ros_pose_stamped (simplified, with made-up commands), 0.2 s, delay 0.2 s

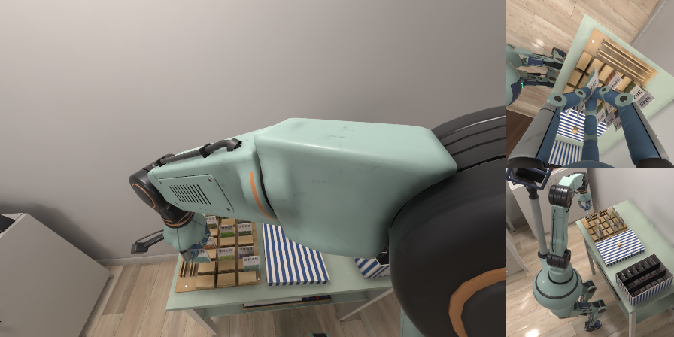R 282 339 171, 1 1 -100, 100 0 1, 0, tips 0 -7 147, 7 6 146, -6 6 146. Base. Camera 62 203 622, 77 -6 -64, -8 -100 0
pose: {position: {x: 0.2815, y: 0.3388, z: 0.1714}, orientation: {x: -0.708, y: -0.706, z: -0.005, w: 0.001}}
gripper: {position: 0.0000}
thumb: {thumb_x: 0.0000, thumb_y: -0.0068, thumb_z: 0.1471}
index: {index_x: 0.0066, index_y: 0.0057, index_z: 0.1458}
middle: {middle_x: -0.0059, middle_y: 0.0055, middle_z: 0.1463}
base: {forward: 0.0000, left: 0.0000, turn_left: 0.000}

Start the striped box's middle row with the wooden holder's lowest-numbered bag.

pose: {position: {x: 0.2809, y: 0.2502, z: 0.2207}, orientation: {x: -0.708, y: -0.706, z: -0.001, w: 0.002}}
thumb: {thumb_x: 0.0000, thumb_y: 0.0040, thumb_z: 0.1414}
index: {index_x: -0.0013, index_y: -0.0021, index_z: 0.1407}
middle: {middle_x: 0.0031, middle_y: -0.0023, middle_z: 0.1400}
base: {forward: -0.0001, left: -0.0001, turn_left: 0.000}
